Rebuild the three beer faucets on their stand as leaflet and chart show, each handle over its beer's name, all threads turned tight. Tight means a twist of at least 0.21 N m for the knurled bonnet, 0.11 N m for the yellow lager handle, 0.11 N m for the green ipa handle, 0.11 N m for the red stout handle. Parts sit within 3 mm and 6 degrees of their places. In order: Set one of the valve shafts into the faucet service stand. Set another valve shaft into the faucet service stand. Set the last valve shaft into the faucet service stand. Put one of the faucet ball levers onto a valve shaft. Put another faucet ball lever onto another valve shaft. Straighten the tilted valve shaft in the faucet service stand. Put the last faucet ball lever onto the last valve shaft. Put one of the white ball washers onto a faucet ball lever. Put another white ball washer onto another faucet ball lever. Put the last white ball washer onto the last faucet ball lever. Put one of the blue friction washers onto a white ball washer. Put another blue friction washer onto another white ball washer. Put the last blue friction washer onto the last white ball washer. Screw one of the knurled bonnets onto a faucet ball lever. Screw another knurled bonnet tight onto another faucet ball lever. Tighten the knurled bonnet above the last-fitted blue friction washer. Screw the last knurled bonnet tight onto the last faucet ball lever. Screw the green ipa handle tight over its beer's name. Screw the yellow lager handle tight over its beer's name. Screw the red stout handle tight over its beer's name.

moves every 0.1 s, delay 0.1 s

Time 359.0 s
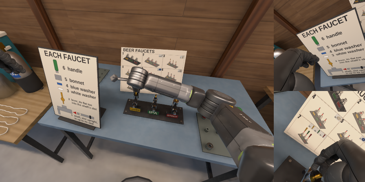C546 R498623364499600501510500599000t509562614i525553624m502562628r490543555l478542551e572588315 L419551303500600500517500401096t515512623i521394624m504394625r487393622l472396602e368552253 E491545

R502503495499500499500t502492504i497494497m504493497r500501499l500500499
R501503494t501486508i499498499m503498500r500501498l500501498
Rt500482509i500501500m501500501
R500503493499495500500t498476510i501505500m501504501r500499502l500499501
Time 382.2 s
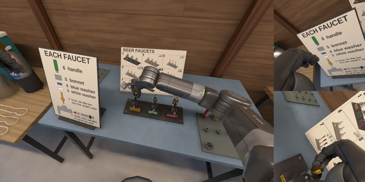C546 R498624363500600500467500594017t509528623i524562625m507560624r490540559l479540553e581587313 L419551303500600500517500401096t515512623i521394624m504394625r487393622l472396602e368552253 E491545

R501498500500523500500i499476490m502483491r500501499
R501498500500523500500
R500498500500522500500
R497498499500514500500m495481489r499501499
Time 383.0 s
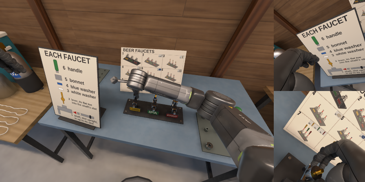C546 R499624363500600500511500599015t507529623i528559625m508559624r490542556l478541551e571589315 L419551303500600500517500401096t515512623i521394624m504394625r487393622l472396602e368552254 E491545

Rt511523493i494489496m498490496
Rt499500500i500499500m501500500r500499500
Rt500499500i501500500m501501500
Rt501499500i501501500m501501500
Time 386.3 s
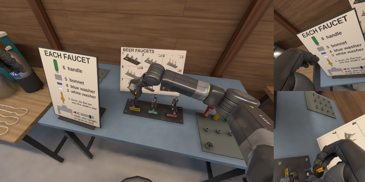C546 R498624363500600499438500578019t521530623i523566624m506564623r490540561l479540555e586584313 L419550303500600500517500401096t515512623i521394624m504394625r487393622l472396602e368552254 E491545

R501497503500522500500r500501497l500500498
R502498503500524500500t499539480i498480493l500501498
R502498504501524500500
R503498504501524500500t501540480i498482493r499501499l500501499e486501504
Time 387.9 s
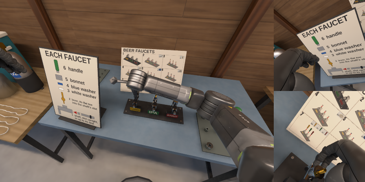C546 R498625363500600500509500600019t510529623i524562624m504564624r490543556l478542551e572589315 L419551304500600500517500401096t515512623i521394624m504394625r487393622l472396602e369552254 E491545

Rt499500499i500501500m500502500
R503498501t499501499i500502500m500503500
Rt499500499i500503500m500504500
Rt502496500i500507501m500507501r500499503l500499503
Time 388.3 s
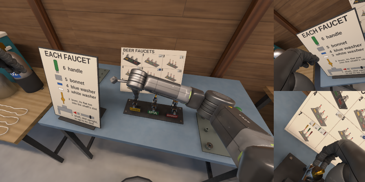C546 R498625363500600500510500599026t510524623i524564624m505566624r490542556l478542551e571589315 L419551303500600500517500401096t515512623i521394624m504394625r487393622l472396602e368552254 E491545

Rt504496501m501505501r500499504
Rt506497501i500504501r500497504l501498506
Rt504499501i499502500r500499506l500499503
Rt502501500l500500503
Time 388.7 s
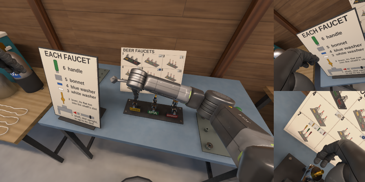C546 R498624363500600500511500599036t513520624i524571625m506572625r490540560l478540555e571589315 L419551303500600500517500401096t515512623i521394624m504394625r487393622l472396602e368552253 E491545

Rl500500502
Rt500501500i500501500r500500502
hold
Rr500500501l501500501
Rt500502500i500498500m500498500l501499501
R500500498500497500500t500505499m500499500
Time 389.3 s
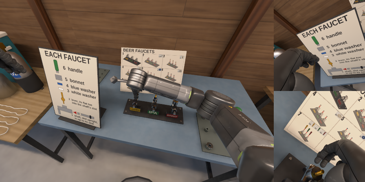C546 R498624363500600500511500599036t515521624i523572625m506572625r490540566l479540559e571589315 L419551303500600500517500401096t515512623i521394624m504394625r487393622l472396602e368552253 E491545

R500501496500490500500t501519496i499491499m500492498r500501498l500500499
R500501497500474500500t503533489i498484496m500485495r500500497l500500497
R501499499500459500500t504535486i498484495m500484494r500500497l501500497e533490495
R502498501500450501500t500494501i501504501m501504502r500500502l500500502
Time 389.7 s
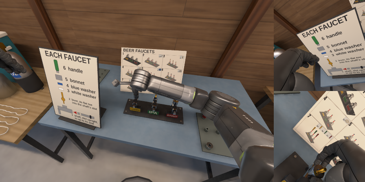C546 R498625362501600500488501599020t516530623i523565625m506565623r490540564l479539557e575588315 L419551303501600500517500401096t515512623i521394624m504394625r487393622l472396602e368552254 E491545

R501498501500451501500t497492502i502505501m501506503r500500502l500500502
R500498500500467501500t495492502i502505501m501506503r500500502
R500498500500486501500t497496501i501502501m500502501r500500501l500500501
Rt499500500i500499500m500499499
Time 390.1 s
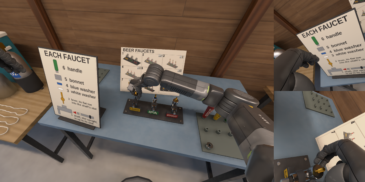C546 R498625362501600500439501579033t515522625i524571626m507571626r490540565l479539559e585584312 L419550303500600500517500401096t515512623i521394624m504394625r487393622l472396602e368552253 E491545

Rt500507499i499496499m500495499
Rt501508499i499492499m500494499
Ri500495500m500495500
Rt501500500i500496500m500495500
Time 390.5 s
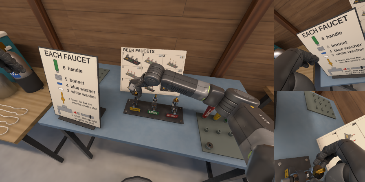C546 R498624362500600500438500578024t515527625i524565625m507566625r490540566l478539559e586584313 L419550303500600500517500401096t515512623i521394624m504394625r487393622l472396602e368552254 E491545

Rt501509498i499497499m499496499
Rt502526491i498489496m499489495r500500498l500500498
Rt505541481i497482493m499482491r500500497l501500497
Rt506544478i497480492m499481490r500500497
R500499499501501500500i497479492m499480490r500500497l501501497
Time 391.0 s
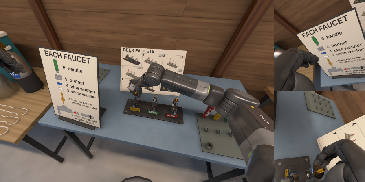C546 R498624362500600499438501578020t515529624i524564625m506564625r490540564l479539557e586584313 L419550303500600500517500401096t515512623i521394624m504394625r487393622l472396602e368552254 E491545

R500499500500508500500r500500497
R500499500500517500500r500500497l500500498
R500499500500522500500t506543478r500500497l500500498
R501499500500523500500
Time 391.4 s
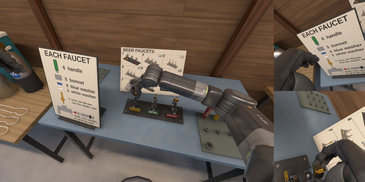C546 R498624362500600500450500586019t513529624i524562625m507564625r491540560l479540554e584585313 L419550303500600500517500401096t515512623i521394624m504394625r487393622l472396602e368552254 E491545

R502499500500523500500m497479489r500501497l500501498
R502499500500524500500e486502504
R503499501500524500500t514543478m500478489l500501498
R502498501500524500500i496480491m505482491r499501499l500501499
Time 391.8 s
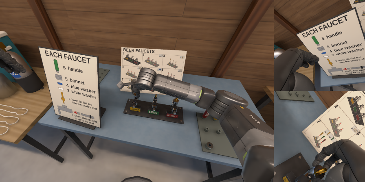C546 R498625362499600500478500598016t508531623i525562625m500561624r491541557l479541552e580587314 L419551303500600500517500401096t515512623i521394624m504394625r487393622l472396602e368552254 E491545

R502498501500523499500
R499498499500521500500
R499498499500515500500t515542478r500502499
Rt517542477
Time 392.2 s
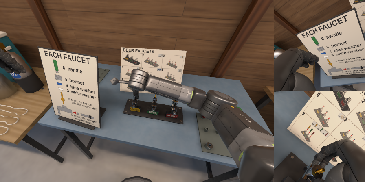C546 R498625362500600500508500600016t507531623i527561624m508563625r490542556l478542551e573588315 L419551303500600500517500401096t515512623i521394624m504394625r487393622l472396602e368552253 E491545

Rt519542477m497479489
hold
Rt520542477i493479491
Rt510523492i496489496m496488495
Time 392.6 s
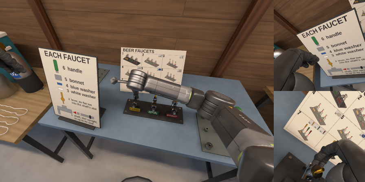C546 R498625363500600500511500599016t508531623i527562624m511563625r490543556l478542551e571589315 L419551303500600500517500401096t515512623i521394624m504394625r487393622l472396602e368552254 E491545

Rt499500500i501499500m499500500
Rt499500500i501500500m500501500
Rt500499500i500501500m500502500
Ri500502500m500502500
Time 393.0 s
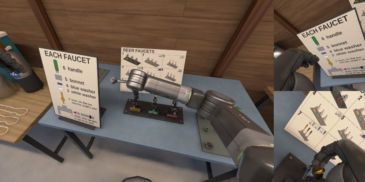C546 R498625363500600500511500599021t506528623i527563625m510564625r490543556l478542551e571589315 L419551303500600500517500401096t515512623i521394624m504394625r487393622l472396602e368552253 E491545

Rt502499500i501503500m500502500
Rt505492500i500509500m500508500r500498504l500498502
Rt508491500i498507500m499509499l501497503
Rt507494500i497505500m497505500r500498507l501499505
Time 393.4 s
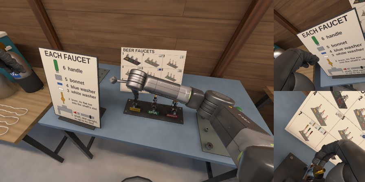C546 R498624363500600500511500599032t509523623i527569625m510570625r490542558l478540552e571589315 L419551303500600500517500401096t515512623i521394624m504394625r487393622l472396602e368552254 E491545

Rt504499501m497500501l500500503
Rt502502501r500500504l500500502
Ri499500500m499499500r500500502l500500502
Rr500500502
Rl500500502
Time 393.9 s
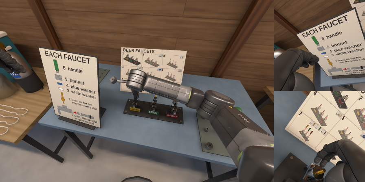C546 R498624362500600500511500599036t515521624i524572625m506572625r490541564l478539557e571589315 L419551303500600500517500401096t515512623i521394624m504394625r487393622l472396602e368552253 E491545

Rr500500501
R501498499
R501490499l501500501
R502481499
R503473499500499500500
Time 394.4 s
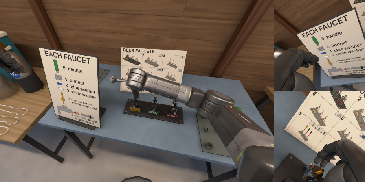C546 R498622362500600500511500599036t515521624i524572625m506572625r490540566l479539559e571588315 L419551303500600500517500401096t515512623i521394624m504394625r487393622l472396602e368552253 E491545

R507471499500498500500
R521472498501494501500e524487499
R538477495502491501500e543486492
R550484492502489502500
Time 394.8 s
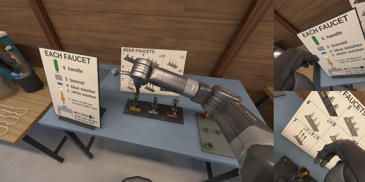C546 R503612362499600501506499600036t515521624i524572625m506572625r490540566l479539559e575584316 L419551303501600500517500401096t515512623i521394624m504394625r487393622l472396602e369552253 E491545

R555489489502489502500
R556495486501488501500
R555498484501488500500
R553499484500489500500
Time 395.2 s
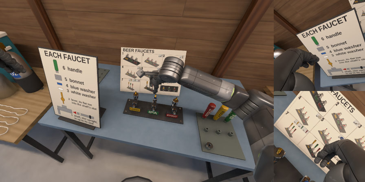C546 R524608358497600503490497599036t515521624i524572625m506572625r490540566l479539559e597580307 L419550303500600500517500401096t515512623i521394624m504394625r487393622l472396602e368552254 E491545

R553500485499490499500
R552504486498490498500
R548509488497490498500
R535516492498492498500
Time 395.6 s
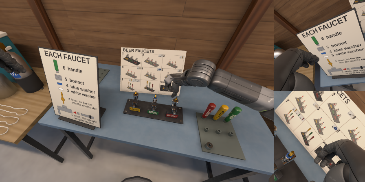C546 R544610353499600502476498597036t515521624i524572625m506572625r490540566l479539559e617575291 L419550303500600500517500401096t515512623i521394624m504394625r487393622l472396602e368552254 E491545

R520520496499495499500
R507516499
hold
hold
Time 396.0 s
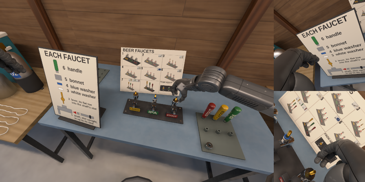C546 R552616351500600500470500595036t515521624i524572625m506572625r490540566l479539559e624572282 L419550303500600500517500401096t515512623i521394624m504394625r487393622l472396602e368552254 E491545

hold
hold
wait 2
R498499500
hold
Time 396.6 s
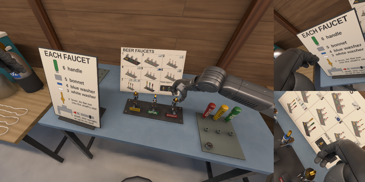C546 R552616351500600500470500595036t515521624i524572625m506572625r490540566l479539559e624572282 L419550303500600500517500401096t515512623i521394624m504394625r487393622l472396602e368552254 E491545

hold
hold
R500508499t500501500i500499500m500498500
R500516499t500506499m500497499
R500521499t500501500m500499500
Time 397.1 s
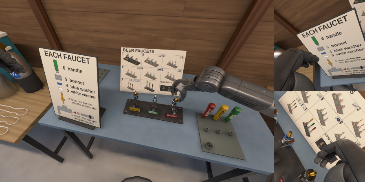C546 R551617352500600500470500595035t515522624i524572625m506572625r490540566l479539559e624573282 L419550303500600500517500401096t515512623i521394624m504394625r487393622l472396602e368552254 E491545

R500519500500499500500t500506499i499498500m500497499e500502499
R501513499t500498500i500500501m500501500
hold
hold
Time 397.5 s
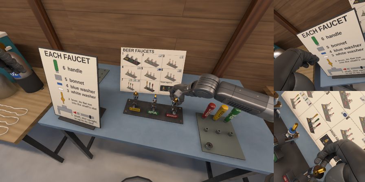C546 R551625351500600500469500595029t515526624i523570625m506569624r490540566l479539559e623574282 L419551303500600500517500401096t515512623i521394624m504394625r487393622l472396602e368552254 E491545

Rt500501501i500496500m500498501
Rt500504501i500493500m500496501
Ri500493499m500496500
Rt500506500i500498500m500495500
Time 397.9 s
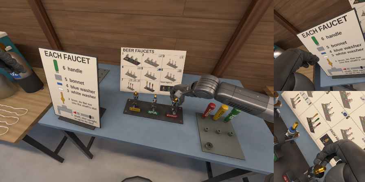C546 R552625351500600500469500595028t515525625i524568626m506569626r490540566l479539559e624574282 L419551303500600500517500401096t515512623i521394624m504394625r487393622l472396602e368552254 E491545

Rt500506500m500495500
Rt500502499i499498499m500500499
Rt502518494i498489496m500493496r500500499l500500499
Rt504533485i497481493m499484492r500500497l500500497
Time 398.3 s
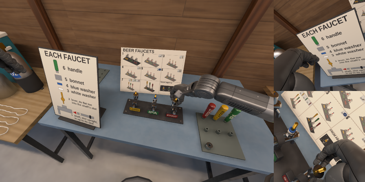C546 R552625351500600500469500595023t515528625i524566626m506567625r490540566l479539559e624574282 L419551303500600500517500401096t515512623i521394624m504394625r487393622l472396602e368552254 E491545

R500499500500502500500t506543478i497475491m499478490
R500498500500509500500i497476491r500500497l501500497
R500498500500517500500r500500497
R500498500500522500500l501501498
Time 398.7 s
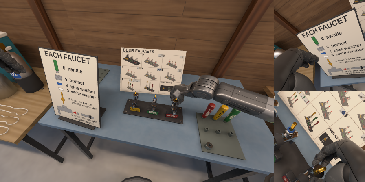C546 R551625351500600500476500597019t514531624i526563625m506565625r490540562l479539556e623574282 L419551303500600500517500401096t515512623i521394624m504394625r487393622l472396602e368552254 E491545

R500498500500524500500r500500497l500500498
R501498500500524500500
R501498500500523499500t513542478i494480492r500501497l500500498
R501498500500523499500
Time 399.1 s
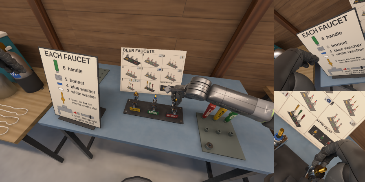C546 R551625351499600500507500600018t508531624i526562625m506566625r490540559l479540553e620579286 L419551303500600500517500401096t515512623i521394624m504394625r487393622l472396602e368552254 E491545

R502498500500523499500
R501498500500523500500t516542477i496478490r499501498l500501499
R501498499500522500500
R501498499500515500500t518542477l500501499
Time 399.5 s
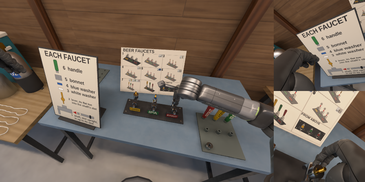C546 R551625351500600500537500593018t507531623i525563625m506564625r490542557l479541552e614583291 L419551303500600500517500401096t515512623i521394624m504394625r487393622l472396602e368552253 E491545

hold
hold
Rt515533486i496483494m499484493r500501500
Rt504512497i498494498m500494498
Rt499500500i500501500m500501500r500499500
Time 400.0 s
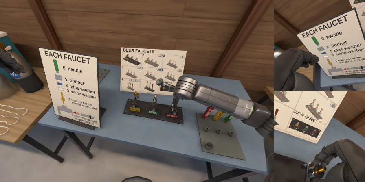C546 R551625351500600500545500589018t509531624i526563625m506565625r490542556l478541551e611585293 L419551303500600500517500401096t515512623i521394624m504394625r487393622l472396602e368552254 E491545

Rt499499500i500501500m500501500r500499500
Rt500499500i500502500m500502500
Rt500499499i500502500m500502500
Rt502494500i499505500m500505500r500500501l500499501
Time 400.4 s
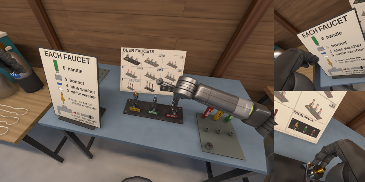C546 R552625351500600500546500589023t507528624i526565625m506567625r490541556l478541551e611585293 L419551303500600500517500401096t515512623i521394624m504394625r487393622l472396602e368552254 E491545

Rt505491500i498509500m500507500r500499502l501498503
Rt506494501i498506500m500504500r500499505l500499505
Rt505498500i499502500m500501500l500499504
hold
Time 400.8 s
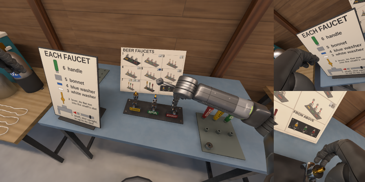C546 R552625351500600500546500589038t512520624i524573625m506573625r490540559l479539554e611585293 L419551303500600500517500401096t515512623i521394624m504394625r487393622l472396602e368552254 E491545

Rr500500502l501500502
Rr500500502
Rr500500502l501500502
Rr500500502l500500502
Rt501500501r500500502
R500494500r500500502l500500501
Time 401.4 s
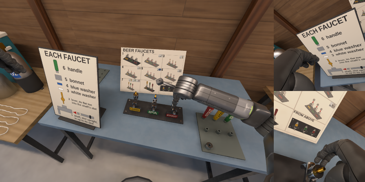C546 R552625351500600500546500589037t514521624i524573625m506572625r490540564l479539559e611585293 L419551303500600500517500401096t515512623i521394624m504394625r487393622l472396602e368552254 E491545

R500484500e500492505
R500473499500499500500e502488505
R502468498500496500500e503484504
R504468497500491500500t500499500i500501500m500501500e508484498
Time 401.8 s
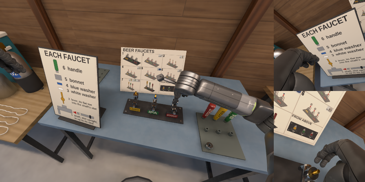C546 R551618351500600500545500590037t515521625i524573625m506572625r490540566l479539559e611583295 L419550303500600500517500401096t515512623i521394624m504394625r487393622l472396602e368552254 E491545

R507473493500485500500
R509480490500481500500m500501500
R510489487500479500500
R511496486500479499500
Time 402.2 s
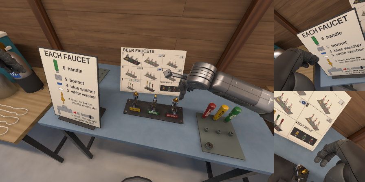C546 R554608349500600500525500597038t515520625i524573625m506573625r490540566l479539559e617576291 L419551303500600500517500401096t515512623i521394624m504394625r487393622l472396602e368552254 E491545

R512499485500479499500
R512501484499479500500
R511503483499479500500
R511504482499479500500
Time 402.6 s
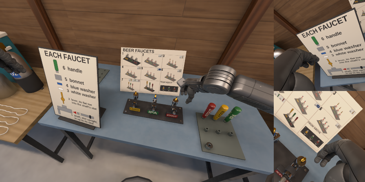C546 R559608343501600499496501600038t515520625i524573625m506574625r490540566l479539559e626569279 L419550303500600500517500401096t515512623i521394624m504394625r487393622l472396602e368552254 E491545

R511505481500479500500
R512505481500480501500
R512506481499480501500
R512506481499480500500
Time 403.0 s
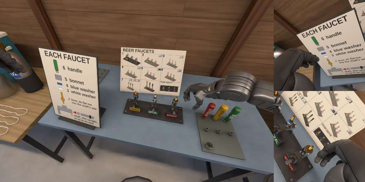C546 R563611336501600500468501595038t515520625i524573625m506574625r490540566l479539559e632559266 L419550303500600500517500401096t515512623i521394624m504394625r487393622l472396602e368552254 E491545

R511507480499479500500
R511508480499478500500
R512508480499479501500
R512508480500479501500
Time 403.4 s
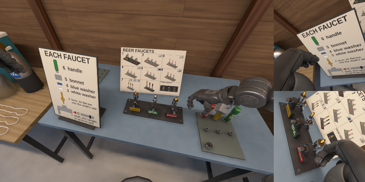C546 R568614328502600499442502581038t515520625i524573625m506574625r490540566l479539559e635549255 L419550303500600500517500401096t515512623i521394624m504394625r487393622l472396602e368552254 E491545

R513508480500479501500
R513509480500479500500
R512510480500479500500
R512510480500479500500
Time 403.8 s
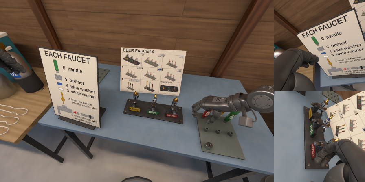C546 R573617320501600500422501562038t515520625i524573625m506574625r490540566l479539559e635542249 L419550303500600500517500401096t515512623i521394624m504394625r487393622l472396602e368552254 E491545

R513511480500478500500
R513512480499478500500
R513514481499478501500
R513515481500479501500
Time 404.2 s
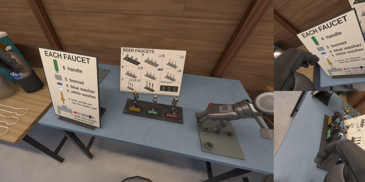C546 R578622312501600500407501537038t515520625i524573625m506574625r490540566l479539559e635540245 L419550303500600500517500401096t515512623i521394624m504394625r487393622l472396602e368552254 E491545

R514517482500479500500
R514521483500479500500
R513526485500478500500
R511529487500480500500
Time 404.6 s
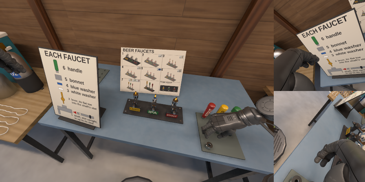C546 R584630305500600500400500509038t515520625i524573625m506574625r490540566l479539559e635542245 L419550303500600500517500401096t515512623i521394624m504394625r487393622l472396602e368552254 E491545

R508531491500484500500
R504524496499490500500
R501513499
R500503500500498499500
